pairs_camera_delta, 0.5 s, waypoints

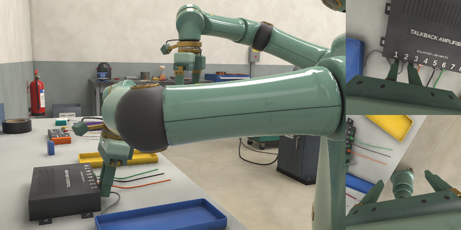R 44 -56 917, -2 99 17, 41 -14 90, 110. L -156 168 725, -22 97 9, -36 -16 92, 24. Camera 1179, 2 -99 -17

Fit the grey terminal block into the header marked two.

R: position x=-1 y=+0 z=-1 | L: position x=+13 y=-30 z=+0 rotation rx=+0.0 ry=+0.0 rz=-0.1 grip=+40
